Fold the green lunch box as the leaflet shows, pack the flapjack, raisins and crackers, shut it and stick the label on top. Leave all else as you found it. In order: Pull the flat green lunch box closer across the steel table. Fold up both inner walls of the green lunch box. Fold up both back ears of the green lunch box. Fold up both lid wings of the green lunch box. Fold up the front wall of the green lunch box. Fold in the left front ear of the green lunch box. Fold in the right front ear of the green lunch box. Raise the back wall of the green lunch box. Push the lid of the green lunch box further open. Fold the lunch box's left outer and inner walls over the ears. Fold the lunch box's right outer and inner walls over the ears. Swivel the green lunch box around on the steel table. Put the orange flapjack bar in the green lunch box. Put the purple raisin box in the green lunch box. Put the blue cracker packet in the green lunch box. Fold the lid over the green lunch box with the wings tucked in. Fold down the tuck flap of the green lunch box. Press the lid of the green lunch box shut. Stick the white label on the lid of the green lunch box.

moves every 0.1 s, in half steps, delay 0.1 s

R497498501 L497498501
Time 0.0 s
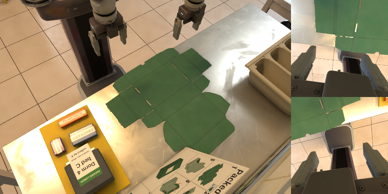C561 R473642382500600500415500447094e440528403 L547655415500600500415500447094e523537439

B498505502
B494517508
B488532515
B485540520
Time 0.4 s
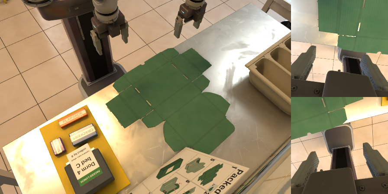C561 R475643384500600501416501446094e442527405 L549655419501600501416501446094e525537442

B485538519
B490527513
hold
hold
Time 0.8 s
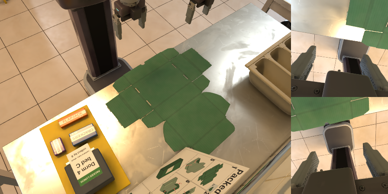C561 R491642402499600499419499442094e454527418 L563655440499600499419499442094e535537459

hold
hold
hold
hold
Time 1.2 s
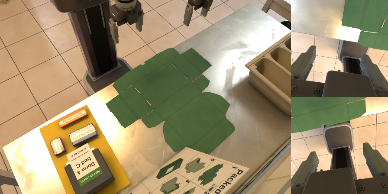C561 R488643398500600501418501442094e454528418 L560655435500600501419501442094e535537459

hold
hold
hold
hold
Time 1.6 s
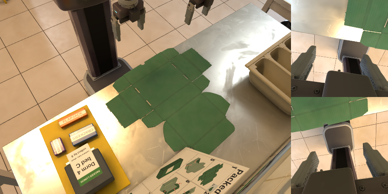C561 R489642399500600500419500442094e454528418 L561655437500600500419500442094e535537459

R486526460500500500460 L523534480500498500460
R474552421500498500460 L547570458500498500460
R471566399500498500460 L558588444501498498460
R470566397497498501460 L559588442501498498460
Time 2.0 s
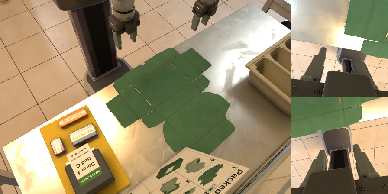C561 R485649389500600501419500441046e456531412 L567664431500600501419500441040e541544454

R465564397497498501460 L552592447499498497467
R464562400497498501483 L545592457499498497500
R464564403 L532580471499498497500
R465566401 L522564482499498497500
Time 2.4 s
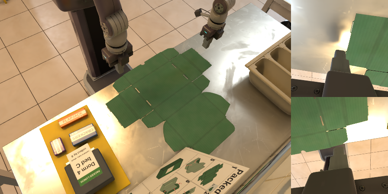C561 R479663367499600501420500440000e458543395 L578684420500600502420501440000e550565445

R466566399496498500500 L511536490
R468566400
R466570404497498501500
R468572409
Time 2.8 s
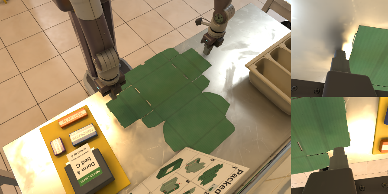C561 R473678346499600500420499440000e456558379 L580690418501600501421501439000e553574443

R474562425
R480550444 L500500500
R490532471496498500500 L499506502
R495520491 L499510502
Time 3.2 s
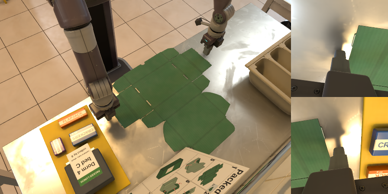C561 R468690332499600500420499439000e452574369 L580691418501600501421502439000e552574443

R500514500 L499512502
R501514503 L497514501
R506512505 L493514497
R511512510 L486514491
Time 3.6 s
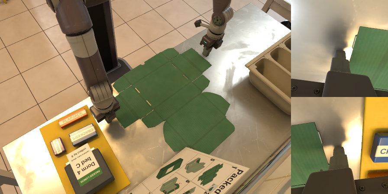C561 R468694332499600499421498439000e452578368 L580693418501600501421502439000e553576442

R519510516 L476516484
R522510519 L470516479
R518510513 L473516483
hold
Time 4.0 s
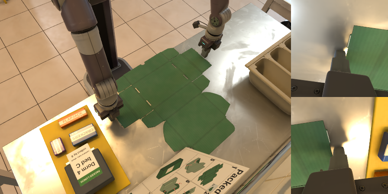C561 R472694334498600498421497438000e455579369 L578693416502600502421503439000e551577440

hold
hold
R486508529 L473510514
R467506555501504498500 L457506535499502502500
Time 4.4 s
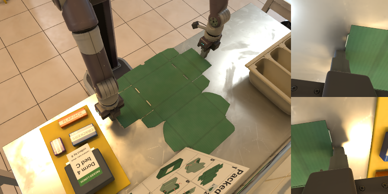C561 R472694335498600498421497438000e455579370 L577693416503600501421503439000e551577440

R446506580503506499500 L442506561
R434506595504504500500 L432506576500504504500
R446506580 L442506565
R467506555 L460504541
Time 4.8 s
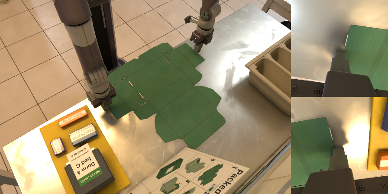C561 R462693348499600497419497441000e452571372 L569693425503600500420502441000e549571443

R487502527 L478502518
R498498514 L489496504
R501490507 L494490499
R501482507 L493480501
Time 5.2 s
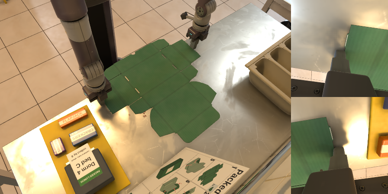C561 R459693352498600498419497441000e451570373 L566692429502600501419502441000e549569444

R502472510503502499500 L491472500
R506464512 L488466497
R513458515 L483460490
R515462514 L481460489
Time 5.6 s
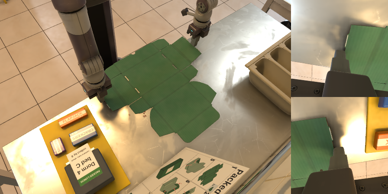C561 R460687353498600498419498441000e450565375 L565686429502600501419502441000e548565445

R500486504 L496486500
R483518490 L512518512
R478548485 L518548518
R484558488 L515558514
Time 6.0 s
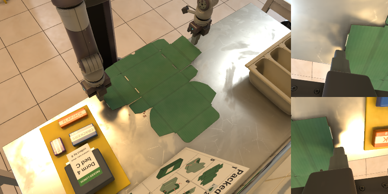C561 R459687352498600499419498441000e450563375 L566686430501600501419502441000e547563446

R496534500501500498500 L502534505
R506498510503500495500 L489498495496500503500
R513468515507500490500 L480468490491500509500
R516454517512500484500 L478456490488500516500
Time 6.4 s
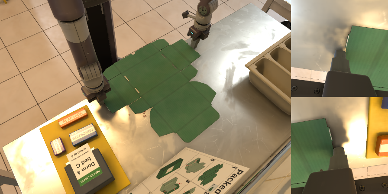C561 R459692352501600501419501441000e449569372 L566691429499600500419499441000e550568445

R525452523518500476500 L473452483482500524500
R534456527522500468500 L466454475475502533500
R542464529523498467500 L462462468475500533500
R545472531521498470500 L457470464478500527500
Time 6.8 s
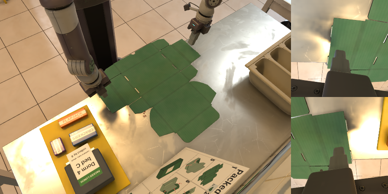C561 R465682357518597513421523443000e445562374 L560682426481597487421477443000e550562450

R545484535 L455482465486500515500
R545494535 L452494466496500505500
R543502534494500508500 L453504469506500492500
R542510533488500516500 L457510470511500486500
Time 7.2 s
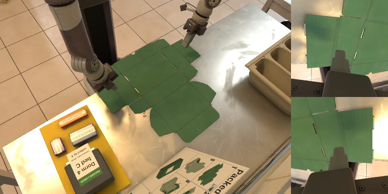C561 R475680363527594520424533444000e446562376 L551679418473594481424467444000e547562449

R536518531487500518500 L461518475512500484500
R532526526489500514500 L466526479512500484500
R524532520491500509500 L475530483508500488500
R515526514494500508500 L481526489506500492500
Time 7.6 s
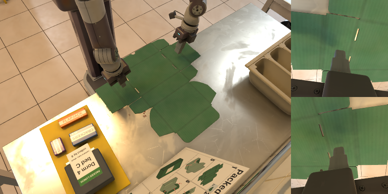C561 R482685369515598511421519442000e458562382 L543684413485598489421482442000e538562440

R499488502494500508500 L497488501506500492500
R483446490493500510500 L514446513508500488500
R467426477489500513500 L533426525509500486500
R460430463489500514500 L548430525511500486500
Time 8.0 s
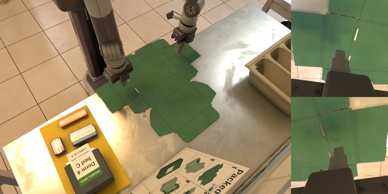C561 R481680368508599506420510441000e462559384 L544679413492600494420490441000e535559437

R482452427489500514500 L574452498511500487500
R507474393491502514500 L600474462510500489500
R531498380 L607498434506500492500
R540518388498500504500 L595518428
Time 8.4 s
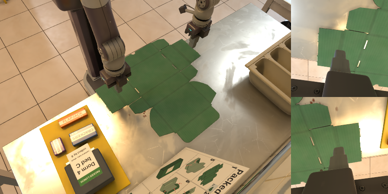C561 R480671351500600500419500441000e459554383 L560671410500600500419500441000e537554439

R529546425 L560546449501500498500
R515568465 L528570478
R501578494 L505578498
R496572505 L497572505
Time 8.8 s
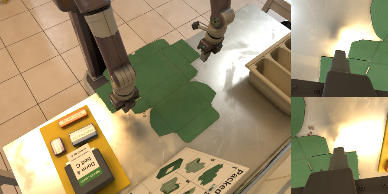C561 R486683338499600500419499441000e462569375 L572682400501600502419502441000e544569434

R497546507 L496546505
hold
R499500502
R497498501 L498498504
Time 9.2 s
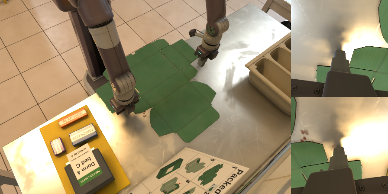C561 R485691338499600499419499441000e463577373 L571690400501600501419502441000e545577433

hold
hold
L499498502
R498498504 L498496504
hold
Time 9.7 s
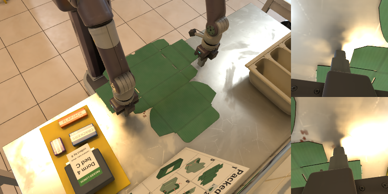C561 R485691338499600499419499441000e463577373 L571690401501600501419502441000e545577433

hold
hold
R456488503 L507488546
R412478509 L515480589
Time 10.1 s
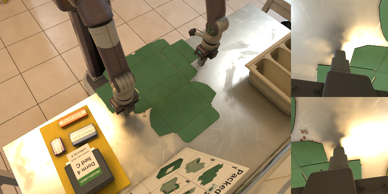C561 R485691339499600499419499441000e463577373 L571690402501600501419502441000e545576433

R388484521 L511486616
R387500532 L500500620
R407512542 L488512603
R431518542 L480518579
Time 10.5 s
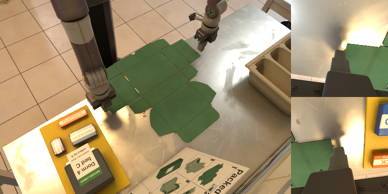C561 R462689343500600499419499441000e452569371 L573688425501600500419501441000e551568443

R461518530 L482518547
R483514516 L488514521
R497512512 L489510504
R506508510 L488508497
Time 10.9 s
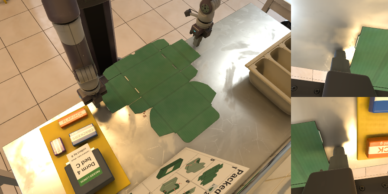C561 R455693349499600499419499441000e447569370 L570692433501600501419501441000e553568447

R511504510 L486506493
R514502511 L484504492
R515502514 L482502491
R515502514 L483502490
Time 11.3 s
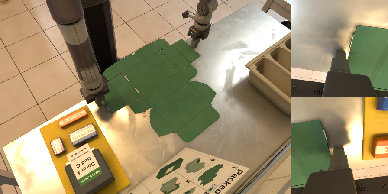C561 R458693351499600499419498441000e449570371 L567693431501600501419502441000e552569445

R511502510500500500500
L495502497
hold
L496502498500500500500
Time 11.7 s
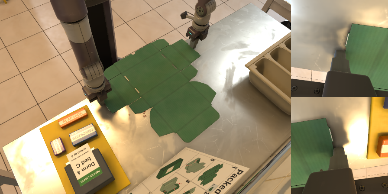C561 R459693352498600499419498441000e451570372 L566693430502600501419502441000e550569444

hold
hold
R505502504 L495500497
R505498507 L493498497
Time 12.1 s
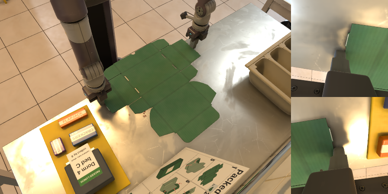C561 R459693352498600499419498441000e451570372 L566693430502600501419502441000e550569443

R507490508 L491490496
R507480508 L491480496
R506470510 L489470495
R507468512 L487466494
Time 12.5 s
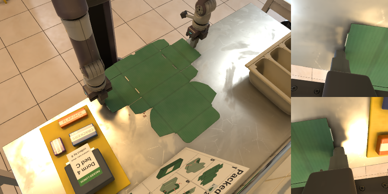C561 R460691352498600498419497441000e451568373 L565690430502600502419503441000e549567443

R505478509 L490476497
Re504492495 Le496494503
hold
hold
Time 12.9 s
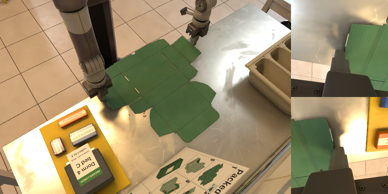C561 R460687353498600499420498441000e452564374 L564686429502600501419502441000e547563444

hold
hold
R511480510 L488480492
R515466514 L483468490
R503484504 L496484500
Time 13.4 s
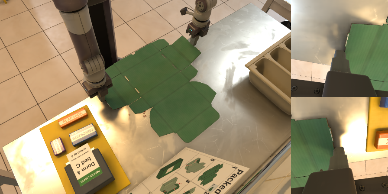C561 R461686353498600499419498441000e452562374 L564685429502600501420502441000e547562444

R483518490 L513516515
R476548484 L521546517
R481558489 L516558512
R496534500501500498500 L503534504499500502500
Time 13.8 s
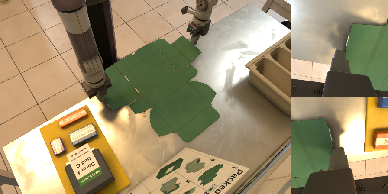C561 R459688352498600499419498441000e451565372 L565687430502600501419502441000e548564445

R508498511503500495500 L488498497496500505500
R515468516507500490500 L482470491491500509500
R516456519512500484500 L478456490488500516500
R525454523518500476500 L471452482482500524500
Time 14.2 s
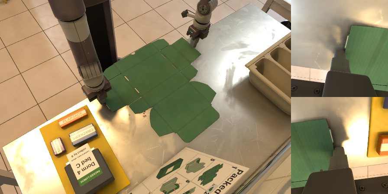C561 R460690352502600501419502441000e450566371 L565689429498600499419498441000e550566445

R535456528525500467500 L461456475475500533500
R543464534525500466500 L454466467475502533500
R550474535521500470500 L451476463478502527500
R550486535 L453484464488500516500
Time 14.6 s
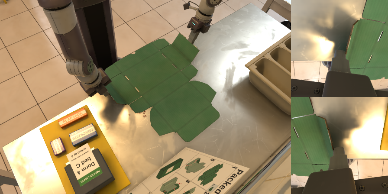C561 R466681358521596516422527443000e445561372 L558681425479597485422474443000e550561451

R547494536502500496500 L452492466496500505500
R544504537494500508500 L454502467505500494500
R541510535489500514500 L457512470511500486500
R536518531488500516500 L461520475513500482500
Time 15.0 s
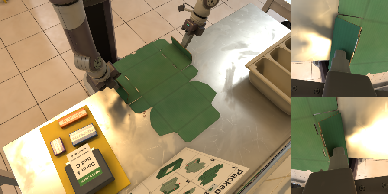C561 R476680364525595518423531444000e450560376 L549679417475595482424469444000e545560447

R532526526489500514500 L464526478512500484500
R526532519492500512500 L471530482508500488500
R517526515494500508500 L482526487505502494500
R501488503494500508500 L498490499505502494500
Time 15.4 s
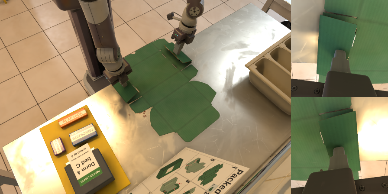C561 R483685369514598511421517442000e462562381 L542685413486599490421483441000e537563437

R485448490491500509500 L515448514507500490500
R467428477490500511500 L530426525509500486500
R461430461489500514500 L547430527511500486500
R480450426490500515500 L575450496511500486500
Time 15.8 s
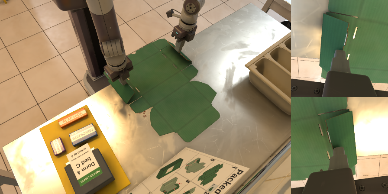C561 R481678368507600505420509441000e462555384 L544677414493600495420491441000e535555438

R507474393491500514500 L600474462511500487500
R529498379 L606498436
R541518387 L596518429
R532546424497500501500 L564546451
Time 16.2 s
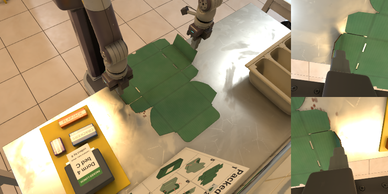C561 R482672349499600500419499441000e460556380 L562671408501600501419501441000e539556438

R515568465 L529568476
R501576494 L505578498
R496572505 L497572505
R496544505 L497544505
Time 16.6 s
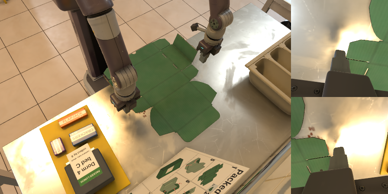C561 R486685338498600500419498441000e463572374 L571684400501600502419501441000e544572433

R497516501 L498516504
L499500502
hold
hold
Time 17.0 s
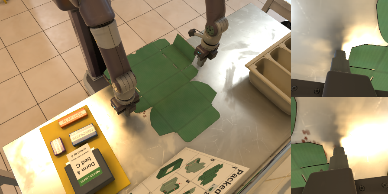C561 R486691339499600499420498441000e464576373 L570690401501600501419501441000e545576432

hold
R504504506 L500504500
R509510509 L502510501
R511514510 L498514499
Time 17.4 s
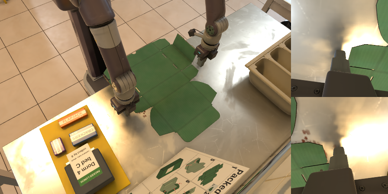C561 R486691339499600499420498441000e464577373 L570690400501600501419501441000e545577432

R509510509 L493512497
R510506511 L486506493
R515504514 L480502490
R517502515 L479502488
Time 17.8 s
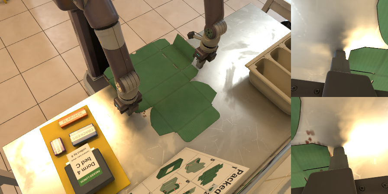C561 R489694341499600499419498441000e466579374 L569693400501600501419501441000e544579431

R517504515 L481502489
R511504510 L486502491
R511504510
hold
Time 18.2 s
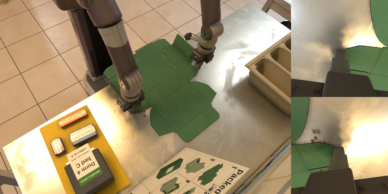C561 R491694342498600498420497441000e468579375 L567693398502600502419503441000e543579430

hold
R509500509 L491500496
R507496508 L495496497
R507488508 L495488497
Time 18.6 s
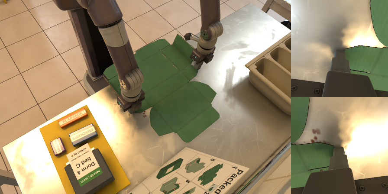C561 R491694342497600498420496441000e468579375 L567693398503600502419503441000e542579430

R507478508 L493478497
R506470510 L487470494
R510466511 L484466492
R515460514 L481460489
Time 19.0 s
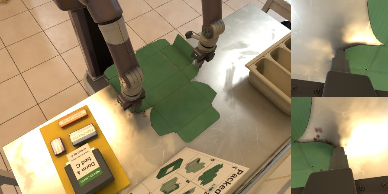C561 R491690342498600498419497441000e468576376 L567689398502600502419503441000e542576430

R519462516 L479462488
R505488504 L495488497
R486520491 L512518512
R478546485 L521548517
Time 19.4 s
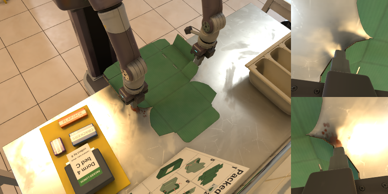C561 R493684344498600498420497441000e468571378 L565683396502600501419502441000e540571430

R481554489 L517556515
R496532500501500498500 L502532505
R508500511503502495500 L489496495496500503500
R515470514507500490500 L480470490491500509500
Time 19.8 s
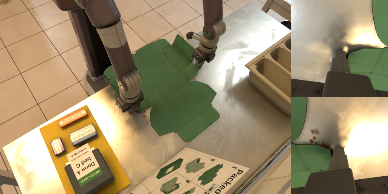C561 R490693342499600499420499441000e467578375 L568692398501600501419501441000e543578431

R516456517512500484500 L478458490488500516500
R525454523518500476500 L471454482482500524500
R531458528524500469500 L465458476476500531500
R538468532525500467500 L458468471475500533500
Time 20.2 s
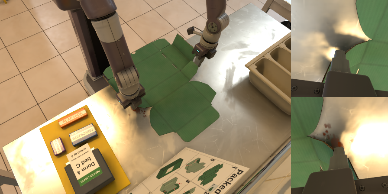C561 R494685345510599507420513442000e464572375 L564685396490599493420488441000e544572433

R544476532520500472500 L457474466478500527500
R548484534 L453484464
R547494536501500498500 L452496466499500502500
R544508537490500511500 L453508469510500489500
